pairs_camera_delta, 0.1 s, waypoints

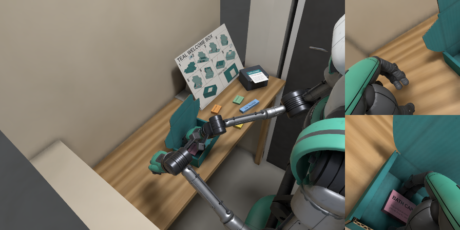R 100 152 1103, 13 70 70, -83 -31 47, 59, tips 15 10 124, 24 84 125, 6 83 125, -10 40 63, -21 39 56. L -13 196 895, 21 61 77, 77 38 -51, 32, tips 15 -24 124, 23 -71 126, 6 -71 125, -10 -40 66, -22 -39 59. Base. Camera 910, -13 -70 -70

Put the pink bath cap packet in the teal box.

R: position x=-5 y=-36 z=-38 rotation rx=+0.0 ry=+0.7 rz=+0.2 grip=-3 thumb thumb_x=+1 thumb_y=+2 thumb_z=+0 index index_x=+0 index_y=-3 index_z=+1 middle middle_x=+1 middle_y=-1 middle_z=+1 ring ring_x=+0 ring_y=+0 ring_z=+3 little little_x=+1 little_y=-1 little_z=+3 | L: position x=+0 y=+0 z=+1 grip=+1 thumb thumb_x=+0 thumb_y=+0 thumb_z=+0 index index_x=+0 index_y=+0 index_z=+0 middle middle_x=+0 middle_y=+0 middle_z=+0 ring ring_x=+0 ring_y=+0 ring_z=+0 little little_x=+0 little_y=+0 little_z=-1 | base forward=+0 left=+0 turn_left=+0.0
